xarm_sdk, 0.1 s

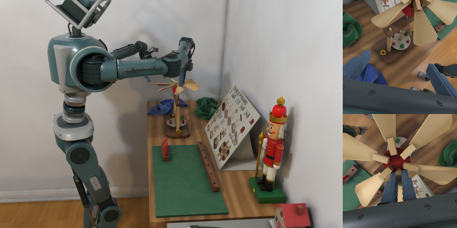R 533 -32 273, -6 7 -100, 76 65 0, 10. L 466 153 258, 21 -64 -74, -95 -32 0, 110. Base. Camera -176 -1421 773, 39 83 -40, 91 -42 1
right.set_servo_cartesian([533.1, -32.4, 272.9, 179.9, -5.1, 130.9])
right.set_gripper_position(77)
left.set_servo_cartesian([466.4, 152.6, 257.8, 179.8, -42.6, -71.4])
left.set_gripper_position(850)
base.move(0.0, 0.0, 0.0)

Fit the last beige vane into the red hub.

right.set_servo_cartesian([532.5, -33.7, 266.9, 179.6, -4.3, 130.8])
right.set_gripper_position(0)
left.set_servo_cartesian([466.3, 152.9, 257.7, 179.8, -42.6, -71.4])
base.move(-0.1, 0.2, 0.0)
